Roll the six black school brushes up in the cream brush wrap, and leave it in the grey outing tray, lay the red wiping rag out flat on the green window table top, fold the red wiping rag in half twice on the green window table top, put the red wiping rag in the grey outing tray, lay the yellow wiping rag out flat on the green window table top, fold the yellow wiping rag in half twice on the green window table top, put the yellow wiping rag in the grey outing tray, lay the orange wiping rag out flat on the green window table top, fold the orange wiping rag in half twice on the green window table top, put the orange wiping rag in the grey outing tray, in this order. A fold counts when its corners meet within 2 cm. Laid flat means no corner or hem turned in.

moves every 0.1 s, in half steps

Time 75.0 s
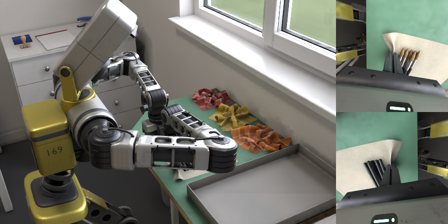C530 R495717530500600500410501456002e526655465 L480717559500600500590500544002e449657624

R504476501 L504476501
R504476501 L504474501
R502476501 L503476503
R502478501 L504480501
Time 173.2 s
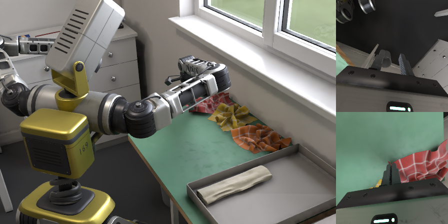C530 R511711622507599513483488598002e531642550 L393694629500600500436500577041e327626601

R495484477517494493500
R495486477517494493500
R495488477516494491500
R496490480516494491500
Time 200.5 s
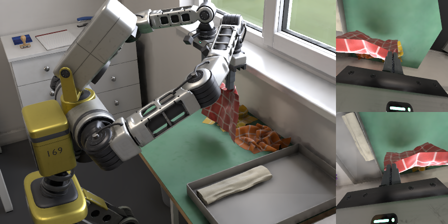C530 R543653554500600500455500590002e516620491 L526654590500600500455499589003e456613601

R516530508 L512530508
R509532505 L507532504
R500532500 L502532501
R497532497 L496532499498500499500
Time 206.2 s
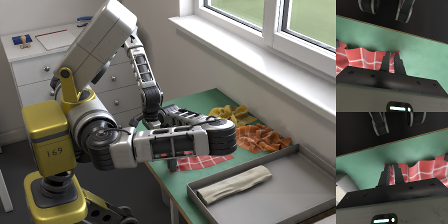C530 R491718529499600500456500590013e526645468 L475718563500600500455500589013e449623618

R505502485 L491504514
R503502486498500499506 L492504512500500500506
R502502488 L492504510
R502502488500500500507 L492504510500500500507
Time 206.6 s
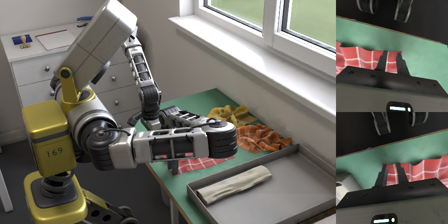C530 R492718527500600500455500590025e526645466 L473718565501600500455501589025e447623620

R502502488 L490504509
R502502488500500500506 L490504509502500501506
R502502488 L492504510
R502502488 L492504510499500502500
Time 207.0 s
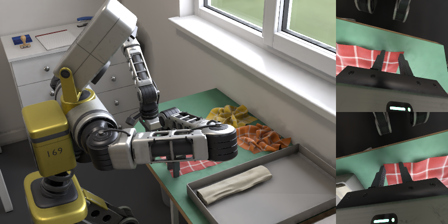C530 R493718524500600500456500590037e526645463 L472718567501600500455500589037e445623621

hold
hold
R501494498 L497496501
R501484498 L497488501
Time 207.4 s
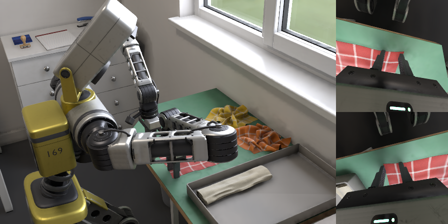C530 R493718523500600500456500590038e525645462 L471718568500600500455500589038e444623622

R502476501 L500478500
R500472500 L500472500e488478498
R500474500 L500474500
R500480500 L500478500
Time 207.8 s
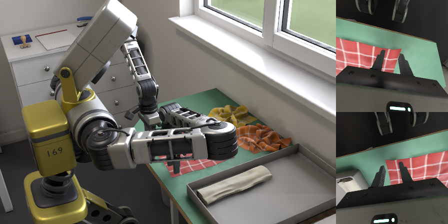C530 R493712523500600500455500590038e525642461 L471713568500600500455500589038e442619622

R500488500 L500488500
hold
R500500500
hold
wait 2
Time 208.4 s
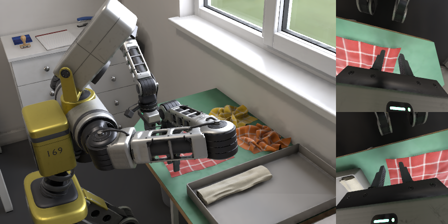C530 R493711523500600500456500590038e525641460 L471711568500600500455500589038e441619622

L513492505
L526486511
L536482512
L542482512
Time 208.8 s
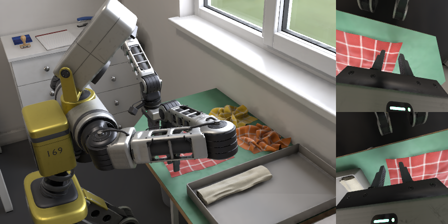C530 R493711523500600500456500590038e525641460 L476709570500600500455500589038e440619622

L553482512
L560484510
L567486508
R499500502 L572490506e531506479
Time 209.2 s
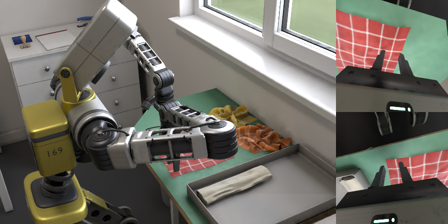C530 R493711523500600500455500590038e525641460 L488705572500600500455500589038e444620620

R498500512 L576494505e534508474
R494498523e500492530 L579498504
R490498535 L580502502
R490498543 L580504500501500498500
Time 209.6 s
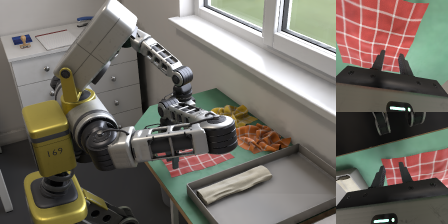C530 R492710528500600500456500590038e525640466 L505704573499600500455500589038e452623614

R488500549 L577510497
R486502552 L573516495
R484506552 L565520495
R484510552 L560524493501500498503
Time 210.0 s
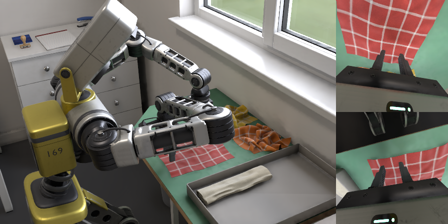C530 R489711539500600500456500590038e525641478 L520707572500600500455500589038e461631607

R488516547 L549530491
R489520539500500500503 L539534490e527526465
R490522528 L527534490
R494524519 L516530491
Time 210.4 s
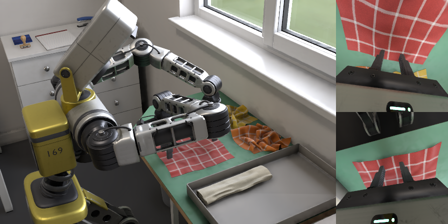C530 R486715547500600499456501590041e523643488 L529714570500600500455500589041e467637600

R497520508 L508524494
R501512503 L505514498
R500508500 L500510500
R500508500500500500497 L499510502
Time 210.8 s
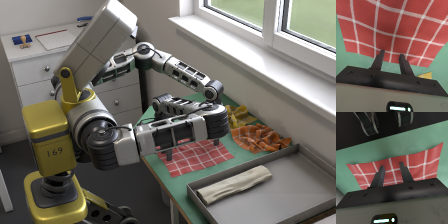C530 R486718548500600499456500590041e523645489 L530718569500600500455500590041e468640598

R500506500500500500496
R500506500500500500509 L500504500500500500497
hold
hold
